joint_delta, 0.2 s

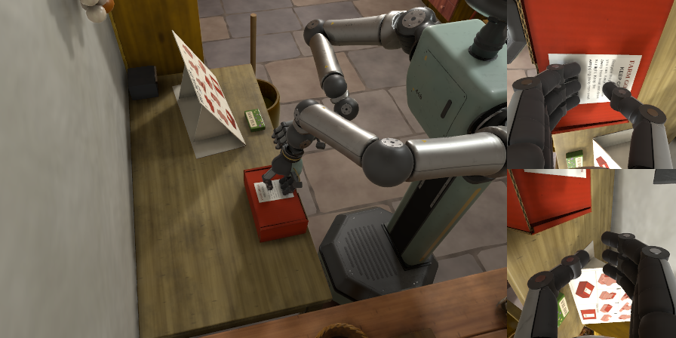R joints 57 49 -84 138 -44 -90 127, 509 -143 991, 88 -1 -48, 48 4 88, 15, tips 0 -12 145, 23 21 147, 0 21 146, -23 21 146. L joints 101 6 -112 92 -68 -2 -6, 554 -16 940, 22 -1 -98, 98 -2 22, 26, tips 0 23 145, 23 -22 147, 0 -21 147, -23 -22 147. Torso joints 766. Base. Camera 806 659 1961, -15 -59 -79, -97 24 1

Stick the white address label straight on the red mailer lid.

R498540527504509545471499t500500500i500500500m500499499r500499500 L496504503520497492515505t500500500i500493501m500496501r500500500
